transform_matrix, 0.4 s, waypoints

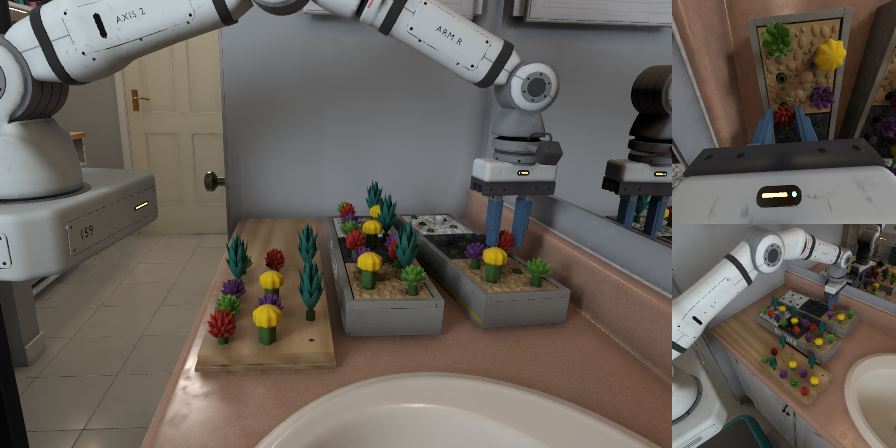R 777 68 85, 0 1 -100, -96 -27 0, 30. Base. Camera 577 -630 302, -8 96 -28, 100 9 2
matrix: 0.268 -0.963 -0.004 0.777 -0.963 -0.268 0.006 0.068 -0.007 0.002 -1.000 0.085; gripper: 0.030
base: 0.000 0.000 0.000

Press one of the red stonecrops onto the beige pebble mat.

matrix: 0.268 -0.963 -0.004 0.776 -0.963 -0.268 0.006 0.068 -0.007 0.003 -1.000 0.070; gripper: 0.001
base: 0.000 0.000 -0.001
